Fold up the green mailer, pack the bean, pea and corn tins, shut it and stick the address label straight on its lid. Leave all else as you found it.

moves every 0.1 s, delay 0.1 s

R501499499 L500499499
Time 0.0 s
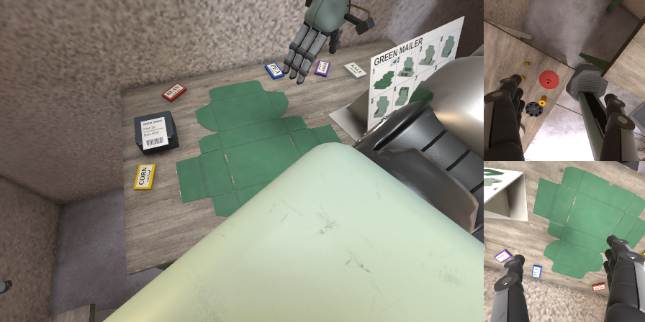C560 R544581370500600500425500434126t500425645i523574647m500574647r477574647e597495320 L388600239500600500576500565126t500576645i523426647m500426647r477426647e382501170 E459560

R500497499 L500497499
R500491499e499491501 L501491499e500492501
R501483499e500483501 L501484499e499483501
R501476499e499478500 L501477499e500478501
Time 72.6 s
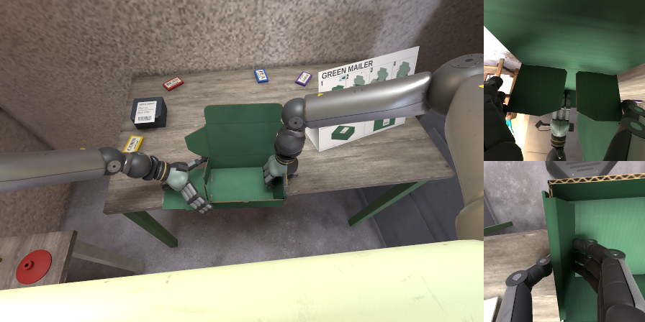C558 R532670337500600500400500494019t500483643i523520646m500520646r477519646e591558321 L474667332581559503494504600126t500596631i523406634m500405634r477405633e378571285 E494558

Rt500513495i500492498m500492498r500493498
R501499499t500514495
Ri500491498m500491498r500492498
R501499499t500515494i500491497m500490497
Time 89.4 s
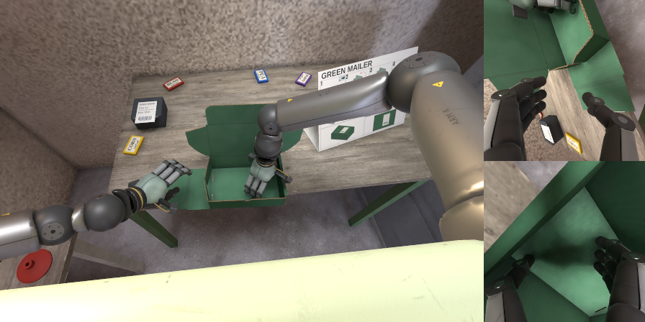C558 R518675339499600499445498417097t500442645i523556646m500556647r477556646e576560327 L451646319545564562462577448057t500538645i523463647m500464647r477463646e357565243 E494558

L472516452501509498500
L482532461504504497500
Ri500499501 L492547469507499495500
L498556475508496494500e511544514
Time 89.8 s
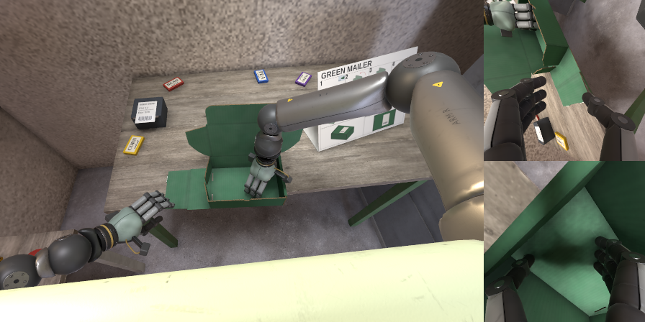C558 R518675339499600499445498416097t500442645i523556646m500556647r477556646e576560327 L442659302552558562463581455057t500538645i523463647m500464647r477463646e356563234 E494558

Ri500500501 L500560477509495494500
L501557481508495494500
L502556483507496495500
Rr500500501 L502549494
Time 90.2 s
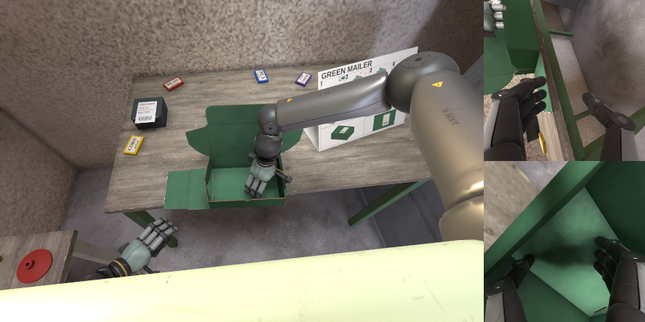C558 R518675339499600498445498417097t500442645i523556647m500556647r477556646e576560327 L442685293553545572474589464057t500538645i523463647m500464647r477463646e365588238 E494558

L501543502501499499500
L500524505500499500500e514519505
L500508502e505506504
Le500501502
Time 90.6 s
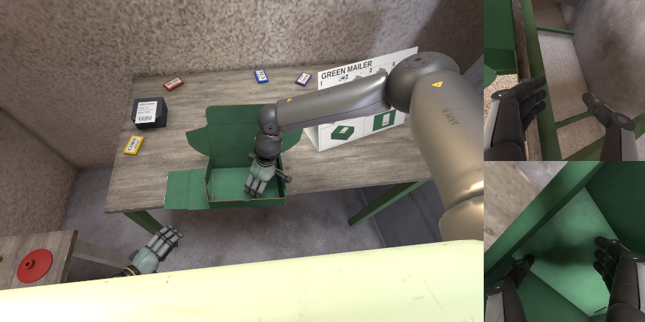C558 R518675339499600498445498417097t500442645i523556647m500556647r477556647e576560327 L442697294553543573475590465057t500538645i523463647m500464647r477463646e372597239 E494558

Ri500501500
hold
L500499502
L500499513
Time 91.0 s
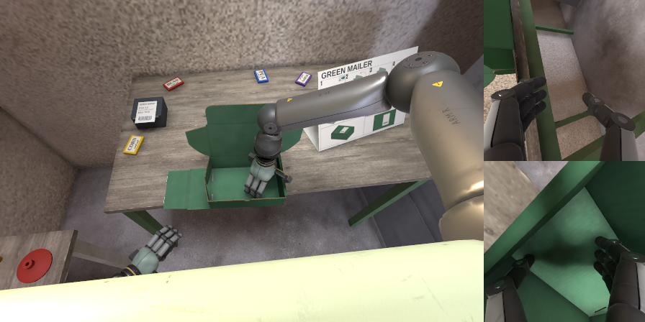C558 R518675339499600498445498417097t500442645i523556647m500556647r477556647e576560327 L442696294552544573475590464057t500538645i523463647m500464647r477463646e372597239 E494558

L499500525
L499500531
L499498529
L498490519
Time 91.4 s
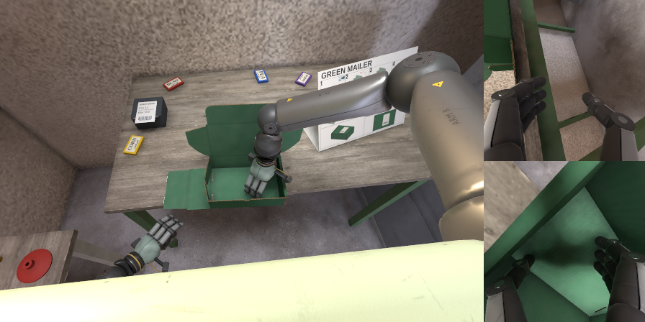C558 R518675339499600499445498416097t500442645i523556647m500556647r477556647e576560327 L442696306552544573475590464057t500538645i523463647m500464647r477463646e372597244 E494558

L497481509
L497477503
L498474501501501501500e488480500
Rm500500499 L501469501502504502500
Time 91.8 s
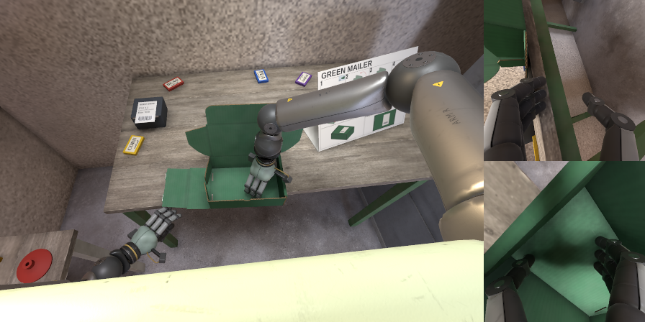C558 R518675339499600499445498417097t500442645i523556647m500556647r477556647e576560327 L440687308552544573474590465057t500538645i523463647m500464647r477463646e367589244 E494558

Ri500502500 L503465503503508504500r500500501
L506466505506515507500
Rm500500501 L508468509510522510500
Ri500502500m500500501 L509469512513527512500r500498500
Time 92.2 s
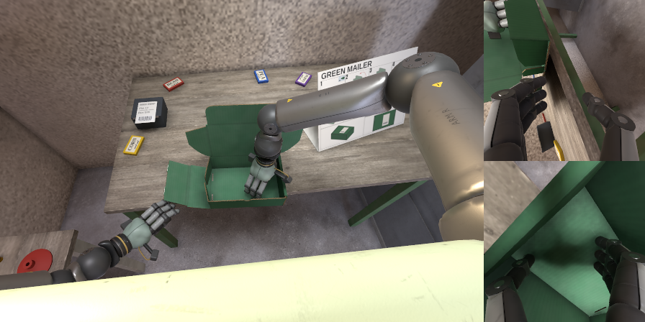C558 R518675339499600499445499417097t500442645i523556647m500556646r477557646e576560327 L443672310563543565458589481057t500538645i523463647m500464647r477465647e361577243 E494558

L510473515513528511500
L513478520508527507500r500497500
L516484525500525502500r500497500
L519488531493523498500e508496540
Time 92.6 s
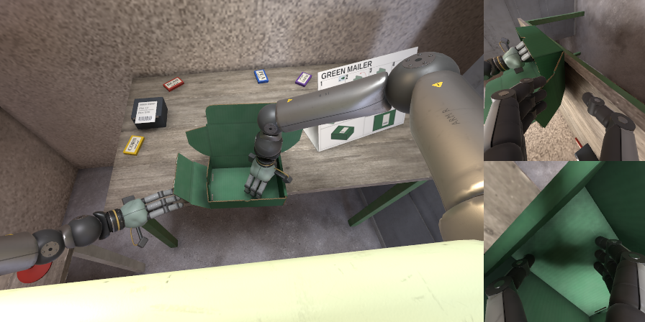C558 R518675339499600499445499417097t500442645i523556647m500557646r477557646e576560327 L448662318580544541448585512056t500538645i523463647m500464647r477463647e359570250 E494558

L520489536489520497500m500499500r500499500
L522489533487514498500r500501500
Rt500501500 L525488529486508499500
Rr500502501 L527487524486504500500
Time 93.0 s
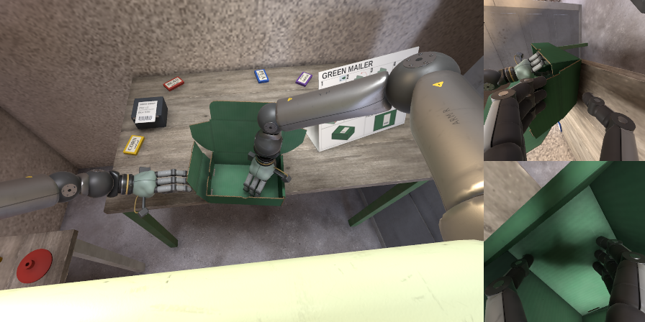C558 R517675339498600499444498417098t500440645i523558646m500556647r477555647e577560326 L457658327588545515453588510057t500538645i523464646m500464646r477462647e365570264 E494558

Rt500503500 L526487522487502500500
Rr500503501 L517491514491501500500
Rt500504500i500499500 L508496507i500495501
Ri500499500
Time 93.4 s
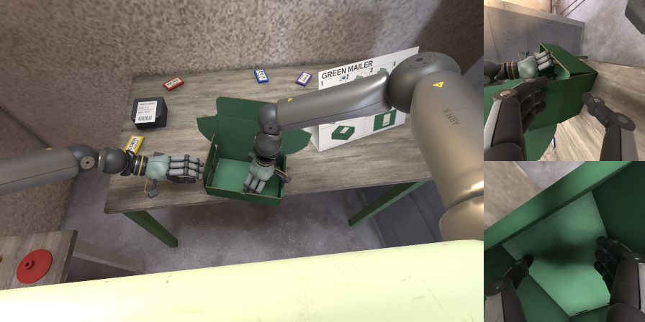C558 R517675339498600499444498418099t500440644i523558646m500557646r477557647e576560326 L464654333588547503453588499057t500538645i523467646m500464646r477463647e370570275 E494558

Ri500498500 Li500494501
Rt500504501r500500501 L501500504500500500500i500493501
Rt500505501m500498500 L499500505500508500500i500492501
Ri500498500 L497500506500517500500
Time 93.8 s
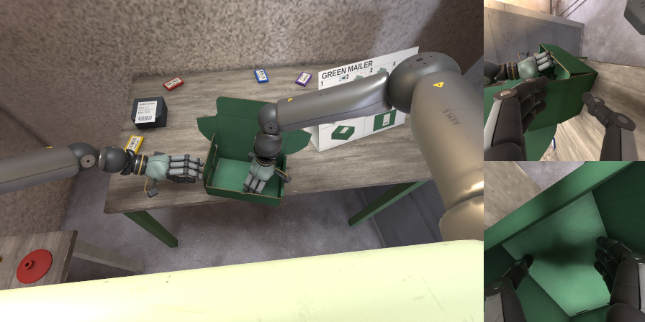C558 R517675339498600499444498417099t500440644i523558646m500557646r477557647e577560327 L464654334588547501453588500057t500538645i523465647m500464646r477463647e371570276 E494558

Rt500506501 L496501505499521501500i500494500
Ri500497501m500498501r500499502 L497501505499520501500i500499499
Rr500499501 L499500512499512500500i500503499
Rt500506502m500497501 L502501519
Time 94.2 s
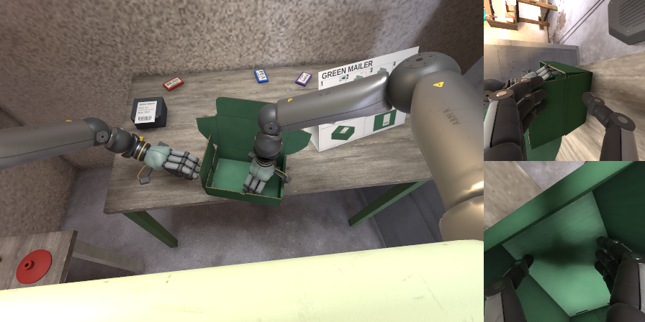C558 R517675339498600499444498417099t500441644i523558646m500558646r477558647e576560326 L461654336585546475456589513057t500538645i523460647m500463646r477464647e383566292 E494558

Rt500506502i500496501r500498501 L504501524500500501500i500503500r500499500
Rt500507502 L506500525500497501500
Ri500496501m500497501r500498501 L510500521500493500500
L513501515500490500500
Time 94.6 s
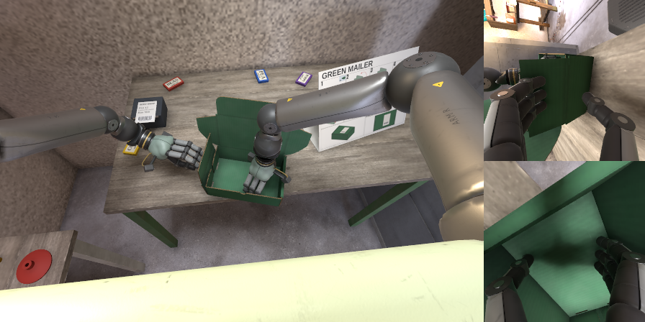C558 R517675339499600499444499417099t500441645i523558646m500557646r477557647e576560326 L464654347586547478455589511057t500538645i523462647m500463646r477464647e389568297 E494558

Rt500508501i500495501m500496501r500497501 L509501507500492500500
L503500502
hold
Rt500508501i500495501
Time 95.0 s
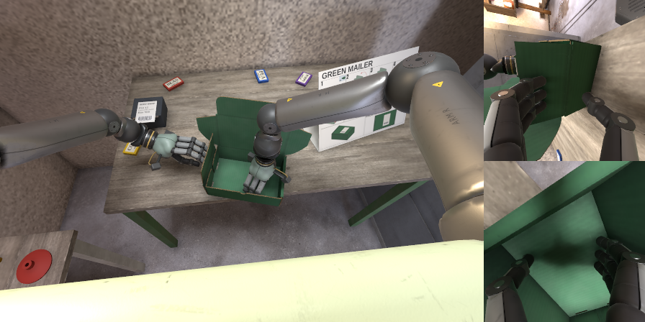C558 R517675339499600499444499417098t500441645i523557646m500557646r477557647e576560326 L466654349587546484454589508057t500538645i523463647m500463646r477463647e388570295 E494558

Rt500509501r500497501
Rm500496501
L502500499
Ri500494501
Rr500496501 L502500499
Rt500509501
Rm500495501
hold
Ri500494501 L507500498500500501500
Rr500496501 L516501497501500502500
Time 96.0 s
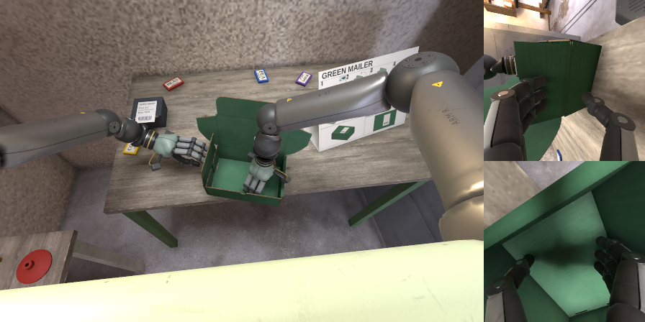C558 R517675339499600499444499417097t500442645i523557646m500557646r477557647e576560326 L466655349587546484454589508057t500538645i523463647m500463646r477463647e388570295 E494558

L522503496501500504500t500501500e505498505
Ri500494501 L523506496501500505500e507497507
Rr500496501 L522508497502500511500t500502500i500498500m500498500r500498500e509493510
L518510497503500521500m500497500
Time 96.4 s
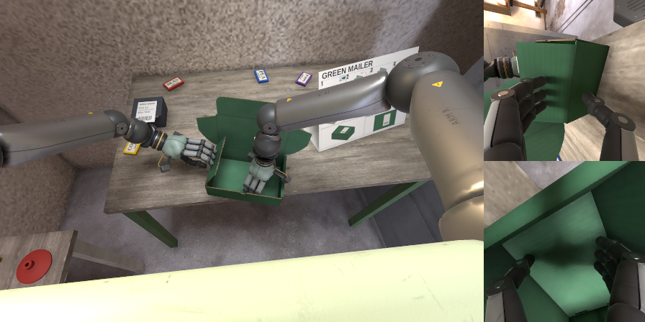C558 R517675339499600499444499417097t500442645i523557646m500556646r477557647e576560326 L474656347585551485450586509057t500539645i523463646m500463646r477463647e389569297 E494558

Ri500493501 L514509498504500526500t500499500i500501500m500501500r500501500
L509508499504500525500
L506507499504500522500t500496500i500504500m500504500r500504500
L504506499504500520500i500502500m500502500r500502500
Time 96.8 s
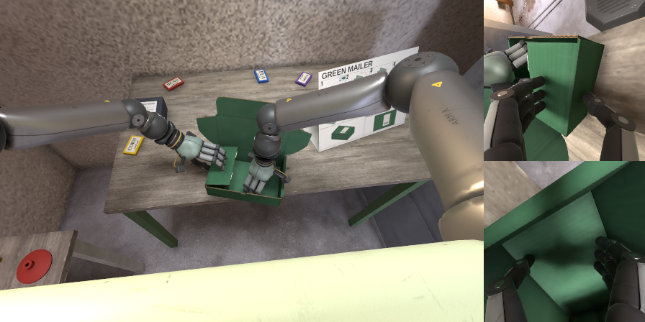C558 R517675339499600499444499417096t500442645i523557646m500556646r477556647e576560327 L479661346561579489423562514058t500539645i523463646m500463646r477463647e396560304 E494558

L503506499503500518500t500495500i500502500m500502500r500502500
L503505500502500517500t500494499i500503500m500503500r500503500
Rr500496501 L503505500503500518500i500504500m500504500r500504500
L502506500503500519500t500495499i500504500m500504500r500504500
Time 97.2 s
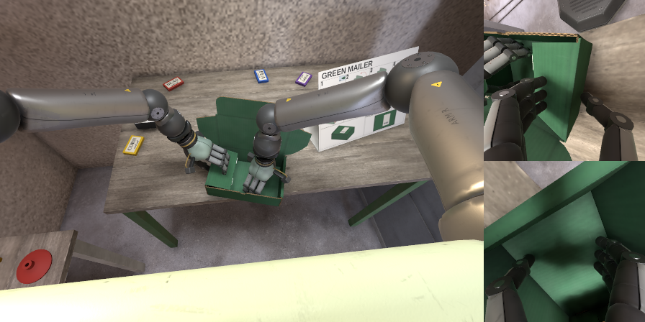C558 R517675339499600499444499417096t500442645i523557646m500556646r477556647e576560326 L479664346538592493409538516051t500534645i523465646m500465646r477465647e405555310 E494558

L502507500503500518500t500496500i500504500m500504500r500504500e535492515
Ri500493502e493504501 L502508500503500516500t500496500r500504500e535493512
L500507500502500513500t500496500i500504500m500504500
Rm500496502 L498505500501500509500i500504500m500504500r500504500
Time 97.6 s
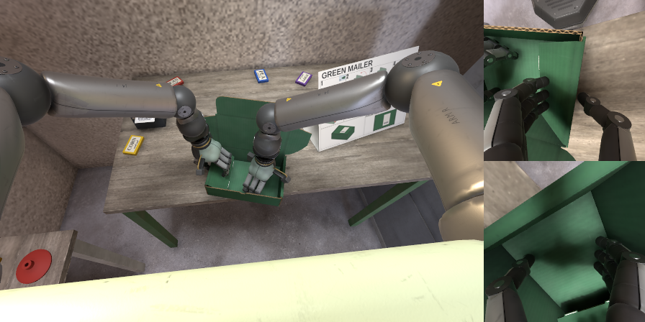C558 R516675339499600499444499417096t500442645i523557647m500556646r477557647e575559327 L479667346514599498403514518043t500529644i523469646m500469646r477469647e418552315 E494558

L498505500501500507500t500497500i500504500m500504500
L497505500501499506500t500497500i500504500m500504500r500504500
Ri500493501m500496501r500496501 L496504500501499505500t500497500
L494504501500500504500t500497500i500503500m500504500r500504500
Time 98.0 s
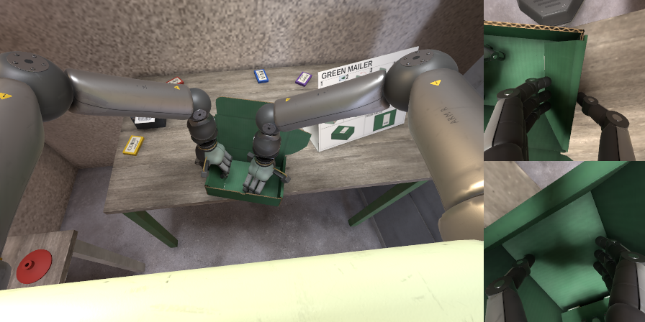C558 R517675339499600499444498417096t500442645i523556647m500556647r477556647e575559327 L478669347505600500402505518037t500527644i523472646m500472646r477471647e422552316 E494558

L494503501500500503500t500497500i500503500
L496502500500500502500i500504500m500504500r500504500
Lt500497499i500504499m500504499r500504499
Lt500496499i500505499m500505499r500505499
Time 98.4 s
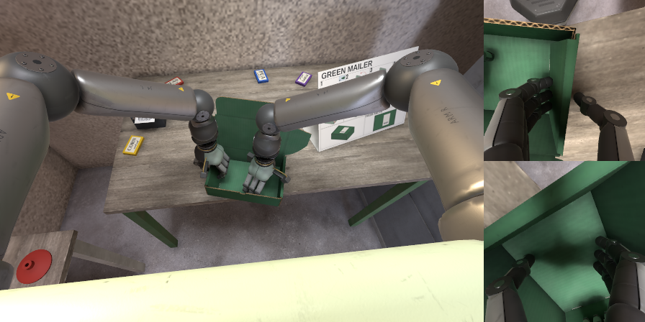C558 R516675338499600499444498417096t500442645i523556647m500556647r477556647e575559327 L476670347500600500402500518032t500523644i523474646m500474647r477474647e424553316 E494558

Lt500495499i500505499m500505499r500505499
Rt500507500 Lt500495499i500505499m500505499r500505499
Ri500493500 Lt500495499i500506499m500506499r500506499
Rm500497500 Lt500495499i500506499m500507499r500507499
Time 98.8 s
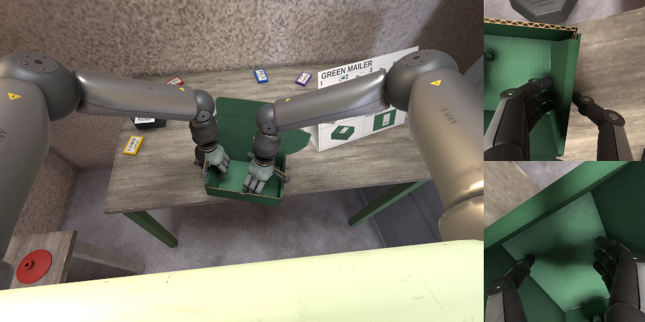C558 R516675338499600499444498417096t500443645i523556647m500556647r477556647e575559327 L476670347500600500402500518026t500520643i523475646m500475646r477475646e424553316 E494558

Rr500497500 Lt500495499i500507499m500507499r500507499
Rt500506501 Lt500495499i500507499m500508499r500508499
Ri500495501 Lt500494498i500508498r500508498
Rm500497501 Lt500494498i500508498m500508498r500509498
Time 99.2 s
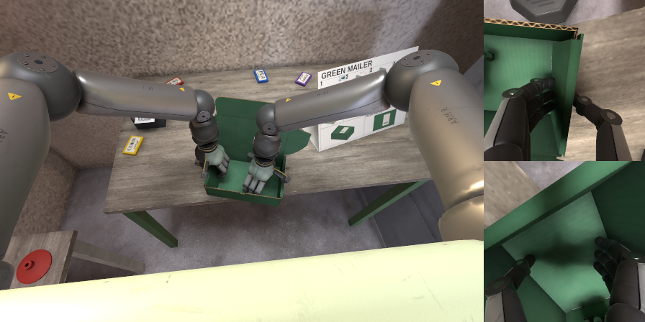C558 R516675338499600499444498417095t500443644i523555646m500556646r477556646e575559327 L476670347500600500402500518020t500515642i523478646m500478646r477478646e424553316 E494558

Rr500497501 Lt500493497i500509498m500509498
Rt500505501i500496501 Lt500492497r500509498
Lt500491497i500509498m500509498r500509498
Lt500490496m500509497r500510497
Ri500496501 Li500510498m500510497
Rt500504502i500496502 Lt500489495i500510497
Lt500488495m500511497r500511497
Ri500497502 Li500511497
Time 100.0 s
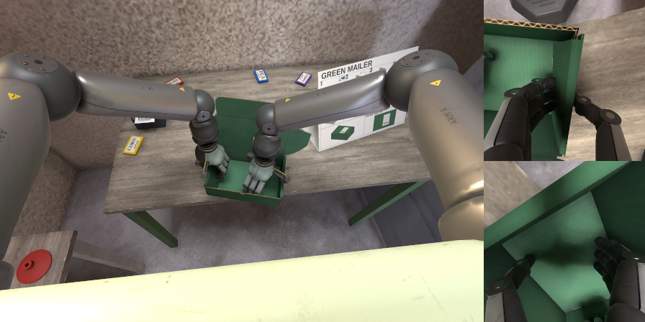C558 R516675339499600499444499417095t500443645i523555646m500556646r477556646e575559327 L476670347501600500402501518018t500515643i523479646m500479646r477479646e424553316 E494558

Rt500503501m500498501r500497501 Lt500487494r500512496
hold
Rm500498501 Lt500485493i500512496m500512496
Rt500502500i500498501r500498501 L495500500499500496500
L493500501498500486500t500484492i500513496m500513496r500513496
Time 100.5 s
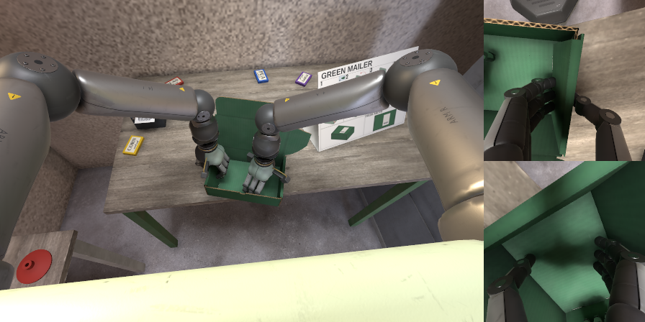C558 R516675339499600499444499417095t500443646i523555647m500556647r477556647e574559327 L476670347501600500402501518017t500515642i523479646m500479646r477479646e422553316 E494558

Ri500498501m500498501 L492499501497500480500
Rt500501500 L491498501496500477500t500483492i500516495m500516495r500516495
Ri500499501 L492496501497500481500i500516495m500516495r500516495
L494495501499500488500t500485493i500516494m500516494r500515494
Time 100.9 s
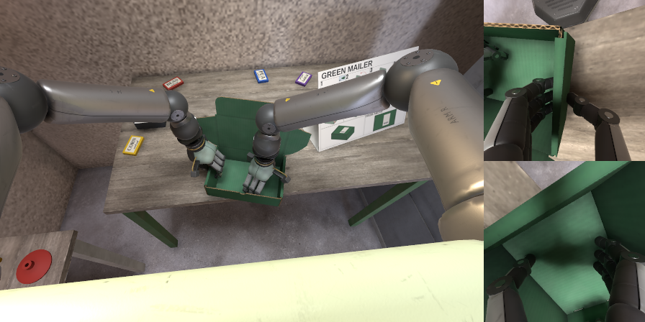C558 R517675338499600499444498417095t500444645i523555647m500556647r477556647e575559327 L475670347529595494406530517009t500509640i523482646m500482646r477482646e406557310 E494558

Rt500501500 L497495502501500500500t500486493i500516494m500515494r500515494
Rt500500501 L500495502502499513500t500486494m500514495r500514495
Rt500499500 L501496502504499521500t500486493i500515494m500515494e537484517
Rm500498500 L501497502505500525500t500484492i500515494m500515494r500515495
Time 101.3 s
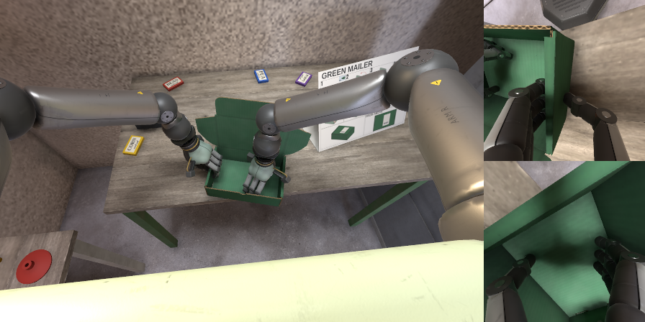C558 R517675338499600499445498417095t500444645i523555647m500556647r477556647e575559327 L475670347527596495405527517003t500507640i523486646m500486645r477486645e408556311 E494558

Ri500500501r500498500 L500497502504500520500t500482490i500516494m500516494r500515494
L499498502
Rt500499500i500501500m500499500r500499500 L497498502501500503500m500515494
hold
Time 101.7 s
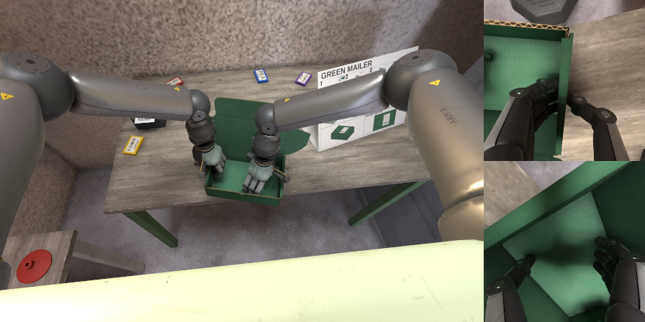C558 R516675338499600499445498417095t500443645i523555647m500556647r477556647e574559327 L474669347501600500402501518003t500508642i523487645m500487645r477487646e422552316 E494558

Rt500498500
L497499502500499501500
hold
hold
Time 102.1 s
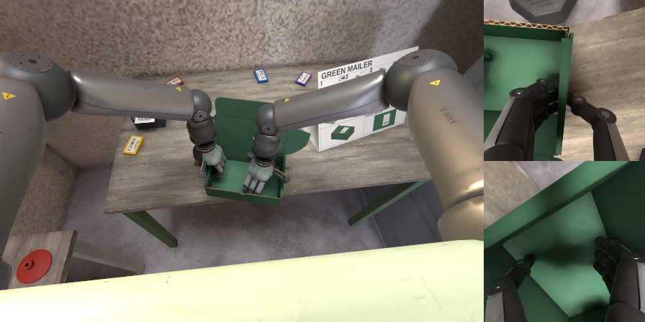C558 R516675338499600499445499417095t500443645i523555646m500556646r477556646e574559327 L475669347500600500402500518003t500508642i523487646m500487645r477487646e423553316 E494558

R504503499t500499500i500499500m500498500r500498500 L498499502
R502492502t500501500i500498500m500497500r500497500 L499499501
R500476505t500505500i500495500m500495500r500494500 L500499500
R499461505i500495500m500494500r500494500 L502499498
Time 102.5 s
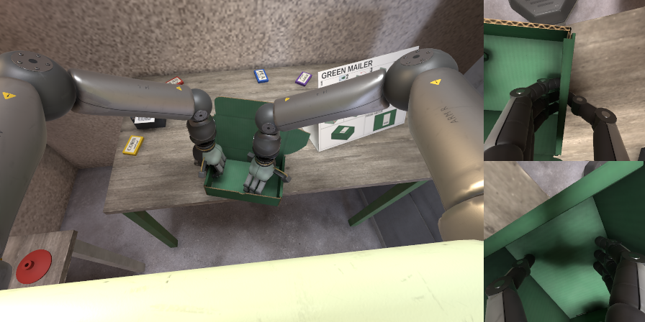C559 R517672338500600499444499417094t500443645i523554646m500554646r477554646e575556326 L474669346500600500402500517003t500508642i523487645m500487645r477487645e423552315 E494558

R501454504i500495500m500495500r500495500 L502499497
R501451503i500495500m500495500r500495500e507469500
R501450504t500502500i500495500m500496500r500496500e506469499
R500455504t500503500e506472498 L499499500
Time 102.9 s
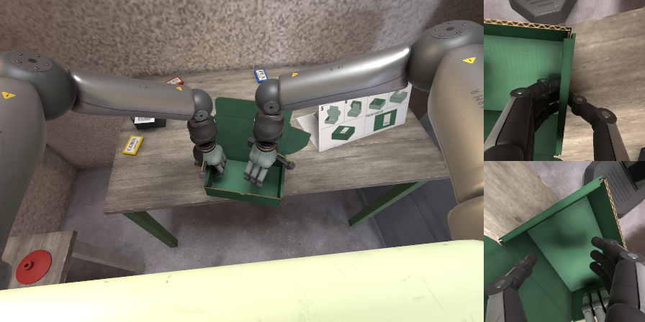C559 R517655341501600500445501417085t500447645i523550646m500549646r477549646e578546326 L475669346500600500402500517003t500508642i523488645m500487645r477487645e423552315 E494558

R500471502t500504500 L492499503500495500500
Rt500505500 L485499506500490500500
R499499499t500505500i500497500m500497500r500497500 L482499508500488500500
Rt500501500i500499500m500499500r500499500 L482500508500488500500
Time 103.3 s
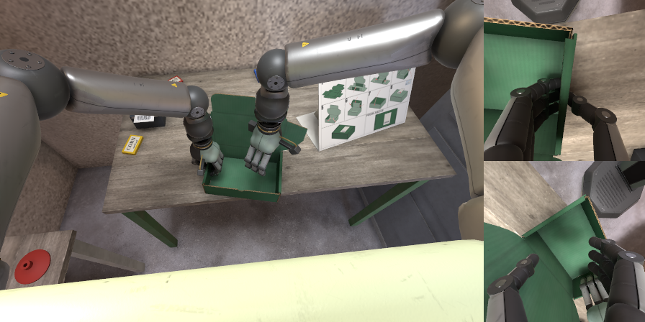C559 R517641342501600500445501417078t500450645i523546646m500547646r477546646e580537326 L471668348500600500400500508003t500509642i523488645m500487645r477487645e419552314 E494558

Rt500501500m500499500r500499500 L481500509501488500500e493501498
Ri500501500m500501500r500501500 L483499508501489500500
L490499504500493501500
L497500500500497501500
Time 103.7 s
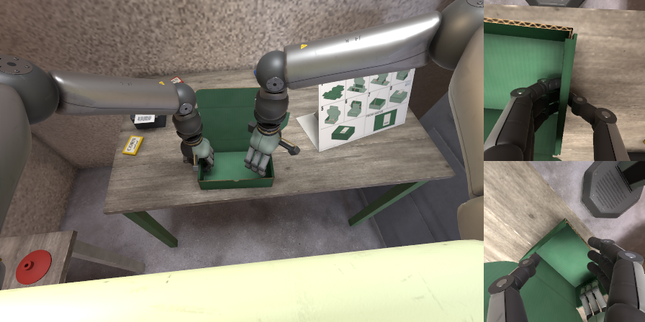C559 R517642342501600500445501417076t500452645i523545646m500545646r477545646e580538326 L464669352500600500400500491003t500509642i523488645m500487645r477487645e416553313 E494558

hold
hold
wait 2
L499499499
hold
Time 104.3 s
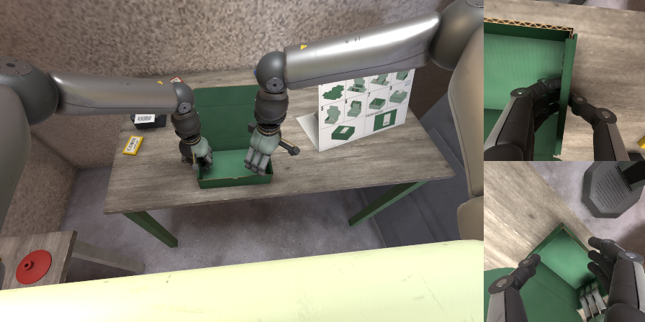C559 R517642342501600500445501417076t500452645i523546646m500546646r477546646e580538326 L463669352500600500401500490003t500509642i523488645m500487645r477487645e416553313 E494558

L499499498
hold
Lt500479488i500513494m500513495r500513495
hold
L500502499500500504500
